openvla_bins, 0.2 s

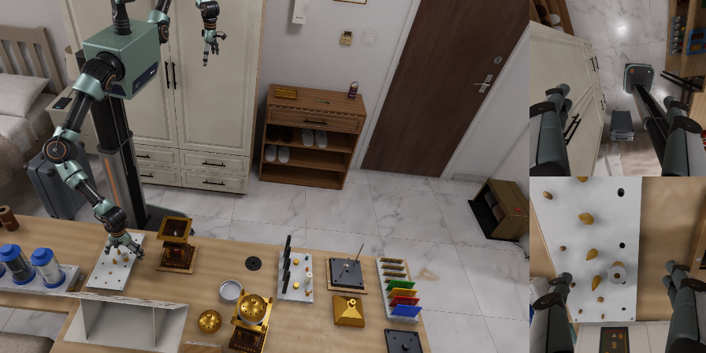R -602 331 1515, -10 74 67, 99 11 2, 126, tips 0 -74 146, 12 74 146, -12 73 146. L -279 -613 1817, -9 73 67, -24 64 -73, 126, tips 0 75 145, 12 -74 147, -12 -74 147. Base. Camera 1377, 9 -73 -67

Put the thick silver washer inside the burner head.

127 128 128 128 128 128 217 128 136 128 128 120 128 128 119 128 128 128 128 128 128 128 255 128 128 128 128 128 128 128 128 128 128 128 128
